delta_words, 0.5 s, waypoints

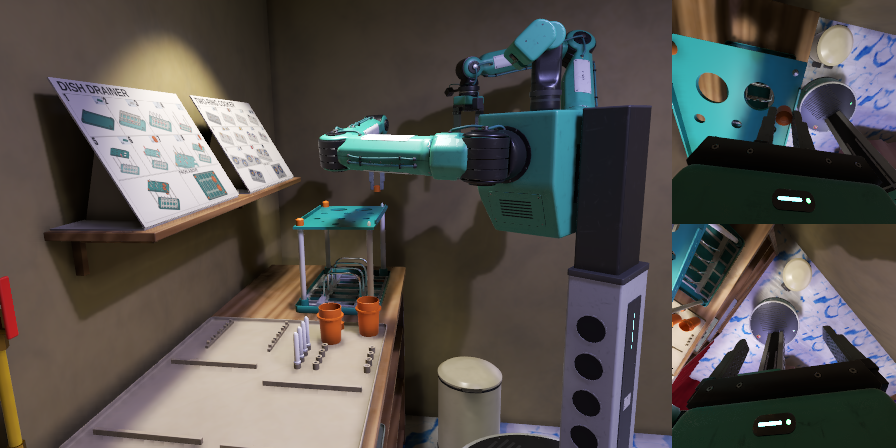R 444 23 1631, 0 100 0, 75 0 66, 110. L 137 194 1662, 0 100 -1, 98 -1 -19, 23. Base. Camera 546, -1 19 98, 100 4 0

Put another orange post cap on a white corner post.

R up 1 tipaway 0 L right 22 down 37 away 51 tipaway 1 close 10 B500500500
